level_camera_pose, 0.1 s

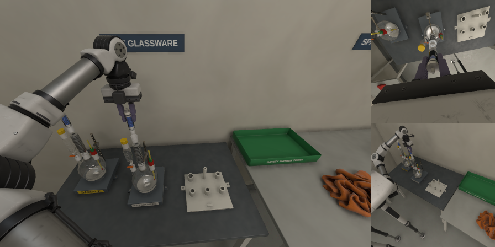R -206 272 435, 0 100 -1, 100 0 8, 24. Base. Camera 741, 0 56 83, 100 0 0
R448568359500600499600500508024 B500500500

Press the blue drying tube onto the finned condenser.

R448571359500600500600500508000
